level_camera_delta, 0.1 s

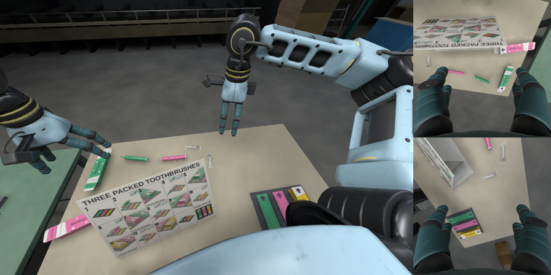R 78 308 343, 1 100 0, 21 0 98, 112, tips 19 -66 131, 19 66 131, -19 66 131, -19 -66 131. L -334 307 190, 0 100 0, -95 0 -33, 112, tips 19 66 131, 19 -66 131, -19 -66 131, -19 66 131. Base. Head -20 50. Camera 1566, 0 77 64, 100 0 0

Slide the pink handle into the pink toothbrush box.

R500500499500500500500t500500500i500500500m500500500r500500500 L500500500500500500500t500500500i500500500m500500500r500500500 B513533563 E501500
